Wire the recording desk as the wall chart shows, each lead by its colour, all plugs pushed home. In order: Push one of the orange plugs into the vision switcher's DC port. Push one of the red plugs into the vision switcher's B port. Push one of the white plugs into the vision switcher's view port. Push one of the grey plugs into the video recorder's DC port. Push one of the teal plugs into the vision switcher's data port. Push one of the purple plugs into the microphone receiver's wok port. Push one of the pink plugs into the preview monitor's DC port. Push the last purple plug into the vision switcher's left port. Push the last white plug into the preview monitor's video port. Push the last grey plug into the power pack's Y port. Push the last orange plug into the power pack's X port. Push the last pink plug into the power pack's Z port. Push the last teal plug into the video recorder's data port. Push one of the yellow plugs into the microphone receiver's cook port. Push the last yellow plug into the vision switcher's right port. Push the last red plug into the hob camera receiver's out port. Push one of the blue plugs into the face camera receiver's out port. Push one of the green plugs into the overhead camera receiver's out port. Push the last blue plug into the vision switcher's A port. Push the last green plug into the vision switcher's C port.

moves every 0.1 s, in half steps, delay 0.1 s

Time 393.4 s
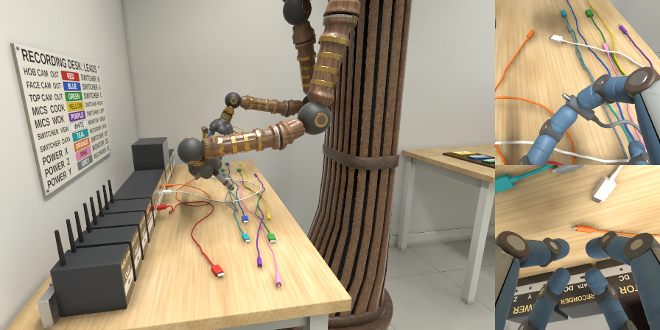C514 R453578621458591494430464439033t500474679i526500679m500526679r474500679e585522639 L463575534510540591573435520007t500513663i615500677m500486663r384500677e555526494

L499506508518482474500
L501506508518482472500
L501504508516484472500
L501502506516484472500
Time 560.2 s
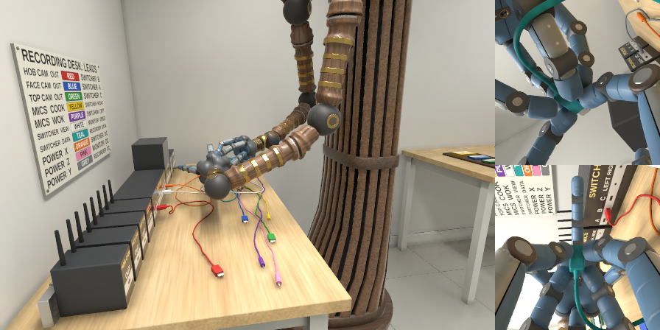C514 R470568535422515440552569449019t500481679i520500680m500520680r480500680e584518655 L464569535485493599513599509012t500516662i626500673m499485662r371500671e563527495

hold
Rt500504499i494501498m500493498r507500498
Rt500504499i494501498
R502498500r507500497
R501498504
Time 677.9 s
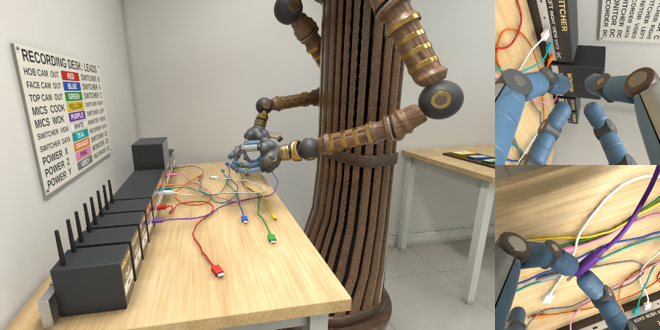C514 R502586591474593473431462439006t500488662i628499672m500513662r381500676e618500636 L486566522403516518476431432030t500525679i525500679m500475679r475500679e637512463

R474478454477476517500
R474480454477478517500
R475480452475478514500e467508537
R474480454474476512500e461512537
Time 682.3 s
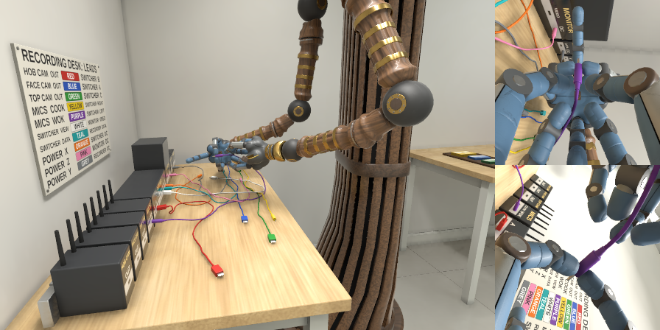C514 R465569552493493400487401508006t500488662i628499672m500513662r381500676e562527601 L482566545418516555451431447030t500525679i525500679m500475679r475500679e597512431

hold
hold
hold
L492500506500500502500
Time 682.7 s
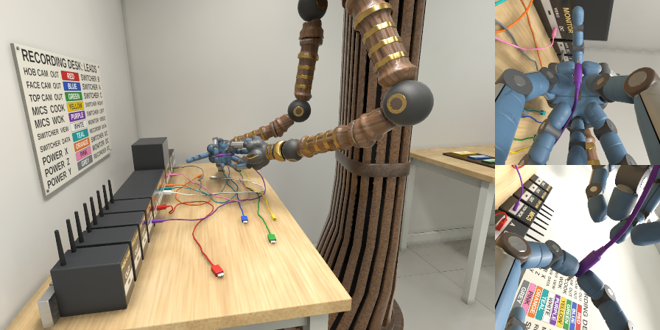C514 R465569552493493400487401508006t500488662i628499672m500513662r381500676e562527601 L482566545418516555451431447030t500525679i525500679m500475679r475500679e597512431

L483502513500500506500
L477504519500500506500
L475504519500500504500
L477502517
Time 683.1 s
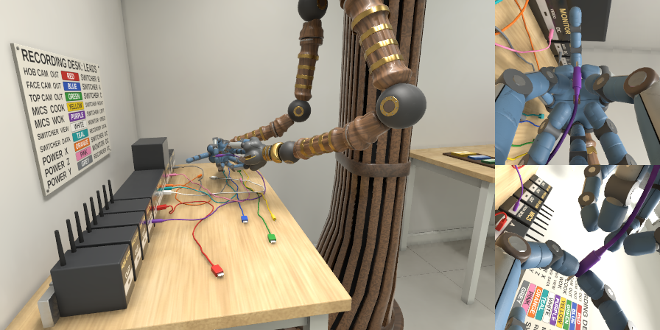C514 R466569552493493400487401508006t500488662i628499672m500513662r381500676e562527601 L479567548418513555453430447030t500525679i525500679m500475679r475500679e593514433

L481502515500500502500
L483502513
L483500511
L490500507
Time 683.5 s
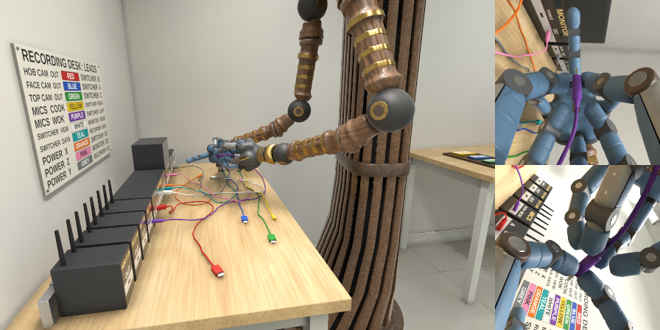C514 R466569552493493400487401508006t500488662i628499672m500513662r381500676e562527601 L473567551418511555454429446030t500525679i525500679m500475679r475500679e589517437

hold
L502500502
Lt500496499i497500500m500503500r503500500
Lt500494499i495500500m500505500r505500500
Lm500505500r505500500
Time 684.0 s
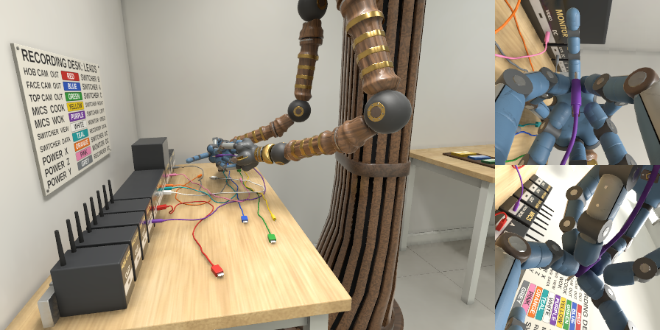C514 R466569552493493400487401508006t500488662i628499672m500513662r381500676e562527601 L472568552418512555454429446029t500524679i525500679m500476679r476500679e589518438

Lt500496500i499500500m500505500r505500500
Lt500496501i501500500m500505500r505500500
Lt500496501m500505500r506500500
Lt500495500m500506500r506500500
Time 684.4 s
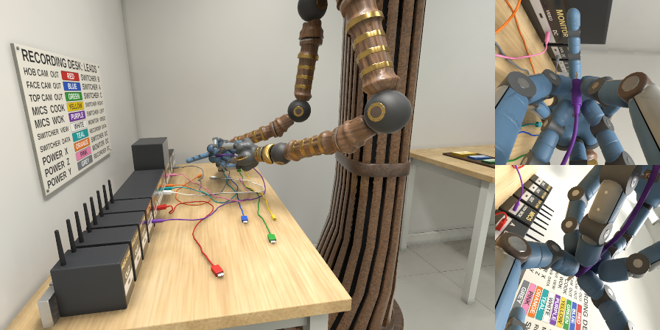C514 R465569552493493400486401508006t500488662i628499672m500514662r381500676e562527601 L472568552418512555454429446017t500518679i522500679m500482679r482500679e589518438

Lt500500499m500506499r506500499
Lm500501499r506500499
Lt500495498i497500498m500504498r503500498
Lt500491497i492500496m499508496r506499496
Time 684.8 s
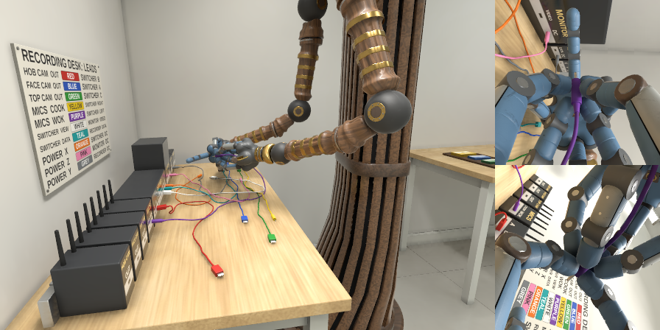C514 R465569552493493400487401508006t500488662i628499672m500513662r381500676e562527601 L472568552418512555454429446013t500518679i523500679m501485680r487500680e589518438

Lt500488495i486500494m499514493r512500493
Lt500487493i484500492m499516490r514500491
Lm499515491
hold
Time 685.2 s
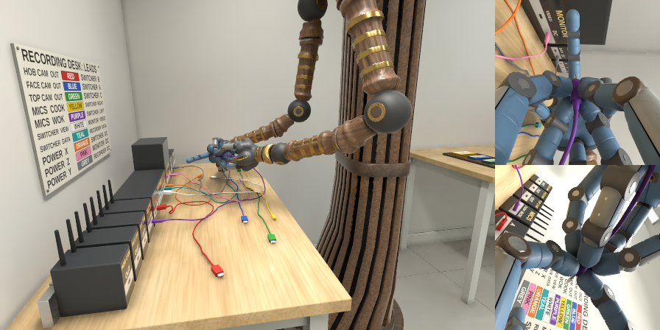C514 R466569552493493400486401508005t500488662i628499672m500513662r381500676e562527601 L472568552417512555454429446007t500514679i518500678m501488678r490501678e589518438

Lt500491495i491501495m499513493r511499494
Lt500490494i489501494m499514492r512499493
hold
hold
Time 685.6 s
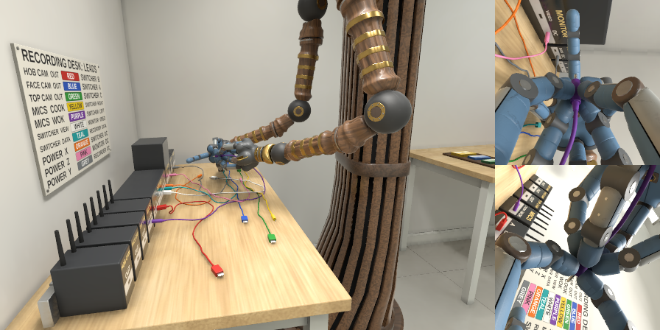C514 R466569552493493400486401508005t500488662i628499672m500513662r381500676e562527601 L472568552417512555454429446006t500514679i517500677m501488678r490501677e589518438

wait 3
Rt500503498i501500500m499496498
Rt500501500m500499500
Rt500499500m500501500
Rt500498500i500500501m500502500
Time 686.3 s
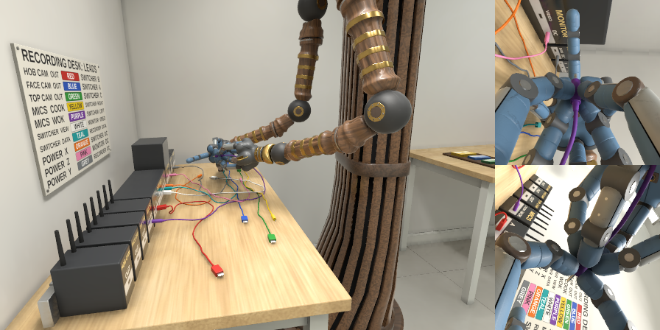C514 R466569552493493400486401508006t500488663i627499672m500513662r381500676e562527601 L472568552417512555454429446006t500514679i517500677m501488678r490501677e589518438

Rt500498499i500500501m500502499
Rt500497500i499500501m500503500
Rt500491500i507500495m500509501r489500494 Lt500493497i494500497m499510495r508499496
Rt500490500i512500492m500510501r484500490
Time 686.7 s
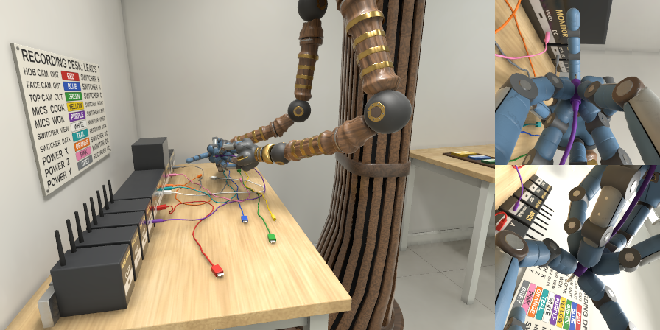C514 R465569552493493400486401508011t500485662i627499672m500515661r381500676e562527601 L472568552418512555454429446006t500514678i517500677m501488678r490501677e589518438

Rt500494500i508500494m501510501r484500490 Lr508499495
Rt500499501i511500491m500503501r486500490 Lt500492496m499511494
Ri509500492m500499501r488500490
Rr491500493
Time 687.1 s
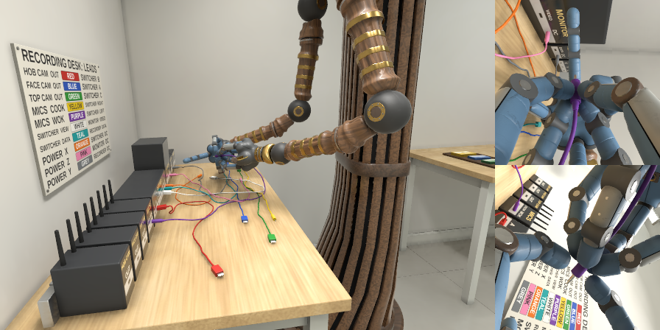C514 R465569552493493400486401508030t500476663i638499664m500525663r364500666e562527601 L472568552418512555454429446007t500514679i517499677m501487679r490501678e589518438

R502500508t500498500i504500496m500501500r494500495
R503500524m500501500
R504502544502500500500 L496500496496498502500
R505506560506502500500 L483502491490492509500
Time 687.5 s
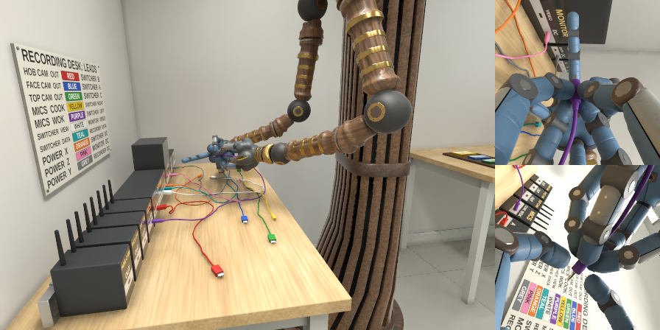C514 R466569554493493400487401508030t500475663i645500658m500525663r354500658e561527601 L472568552418512555454429446007t500514679i517499677m501487679r490501678e589518438

R504510570514504497500 L469504484483488515500
R502514576524506495500 L459506478477484517500
R498514576532510492500 L455512474473482515500i492501496r510499495
R498514574534510492500 L455512474473480515500t500491495i491501495m499513493r511499494
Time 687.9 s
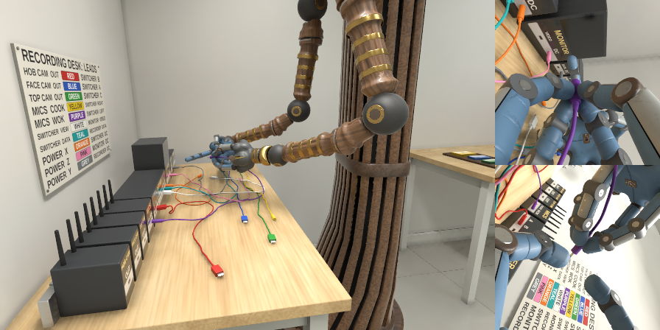C514 R466572569490504401484401498030t500475663i646500657m500525663r354500658e562527603 L465569548412510547465419452007t500514679i517499677m501487679r490501677e590520443

R496510570534510490500 L458516472471478512500t500492495i493501496m499511494r509499495
R494508566533510488500 L460518470470476508500t500491495i492501496m499512493r510500494
R491506563533510486500 L462522472470476504500t500492496i493501497m499511494r509500495
R487504559531508484500 L467526474470476500500
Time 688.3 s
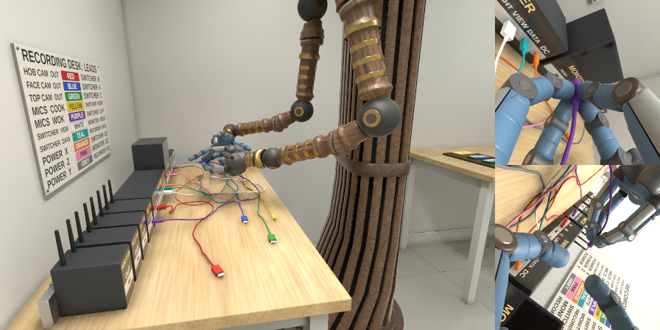C514 R464575585483530406476406475030t500475663i646500657m500525663r354500658e566528605 L455572542405510531479408467006t500514679i517499677m501488679r490501678e591523454

R483504553531508484500 L469528476470478494500i493501496
R480502547531506482500 L471532478471478490500
R478502539531506480500 L473532479471482486500
R476502535531508480500 L475530477469486484500
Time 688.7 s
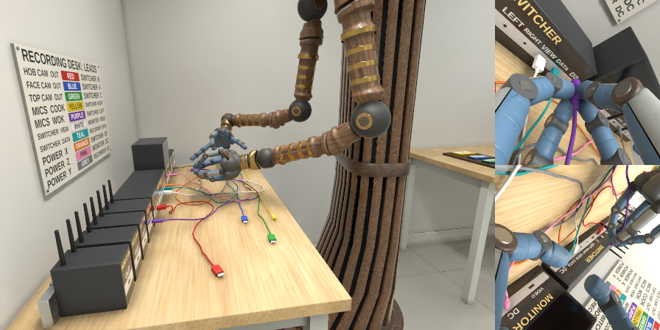C514 R461577598483553417462418456031t500475663i646500657m500525663r354500658e562527604 L448579536402518511481403485006t500514679i517499677m501488679r490501678e589525465

R478502529531508480500 L477524475467490484500
R477504525531506480500 L479518475465494484500
R477508519531506482500 L483514473465498484500
R479510513533504482500 L483510473465504486500t500490494i491501495m499513493r511499493
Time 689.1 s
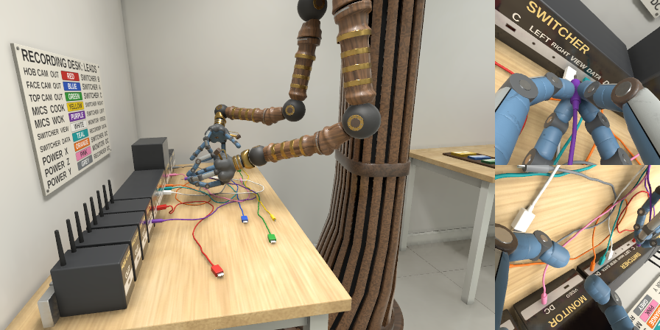C514 R456579606488572432448437442031t500475663i646500657m500525663r354500658e554526602 L442585530405530498470405508006t500514679i518499677m501488679r490501678e585526471

R482514509533504484500 L484508471463506488500t500489494i489501494m499514492r512499493
R484518505535502486500 L488508471463506490500m499515491r513499492
R486522501536498490500 L490506468465508490500t500489494
R488524499536496492500 L492504468465510490500
